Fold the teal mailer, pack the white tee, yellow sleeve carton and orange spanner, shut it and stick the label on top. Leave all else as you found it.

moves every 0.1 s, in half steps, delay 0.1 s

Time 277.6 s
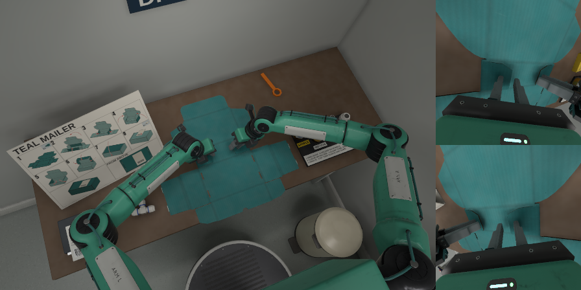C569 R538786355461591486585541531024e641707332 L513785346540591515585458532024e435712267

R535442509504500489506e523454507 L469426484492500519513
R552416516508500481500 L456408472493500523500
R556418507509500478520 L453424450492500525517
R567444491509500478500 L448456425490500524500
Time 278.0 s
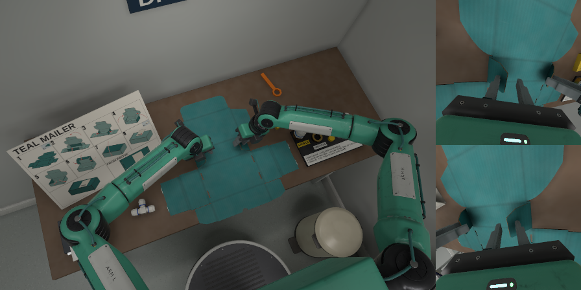C569 R544777357468594488588534532030e645699333 L508774344530595511589468533037e431703268

R581476475508500480515 L445484408491500522514
R590496467506500481500 L441510405492500519500e456480459
R592504467506500481510 L440526410493500517511
R590520473505500485500e549484477 L436542416493500515500
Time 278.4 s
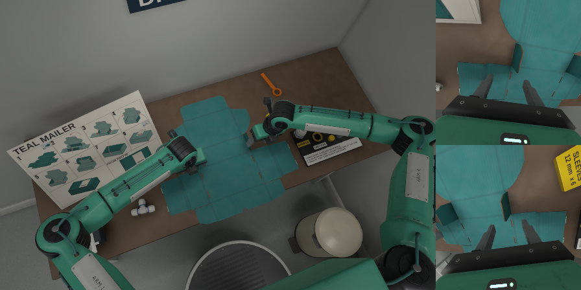C569 R560770354482598494592519534060e655692331 L497769327515599506592484535068e422696261

R588536479504500489510e548496473 L439552421494500513507
R584544484503500490500e544504472 L445564433495500509500
R584548486503500490506 L458570447496500507500
R570558490503500490500 L475560472
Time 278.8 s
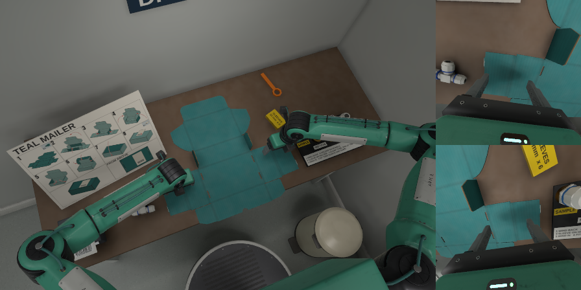C569 R578776349491600497594510534080e666691325 L485780311506600502593494535086e415697251

R553564491502500492500 L491540489
R527554494 L500518500
R507538496 L504506499
R487518494 L514506502
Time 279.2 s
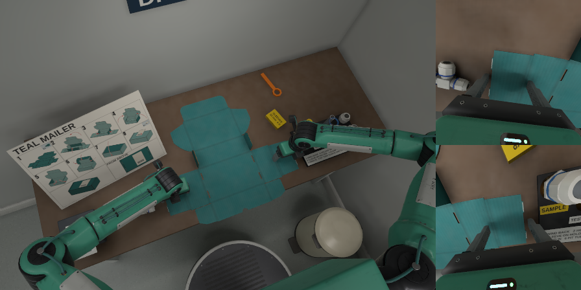C569 R589788347496600498594505534086e671694321 L482788308504600501593496535086e415701248

R476504490 L523504507
R476500490 L523500507
R483494493 L513494504
R485480493 L513482504
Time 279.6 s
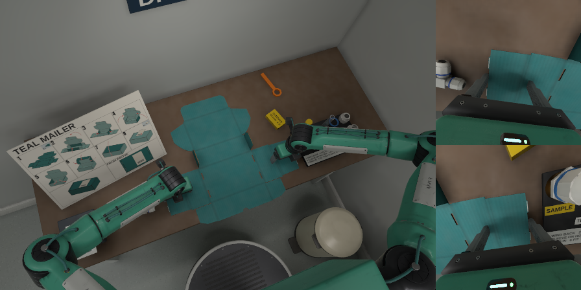C569 R588790347498600499594502534087e669695322 L483788308503600500593497536087e416701250

R483466493e498482506 L516468503
R478456489e498482506 L522456505
R472454487e496484507 L527452506
R465454483 L534454511
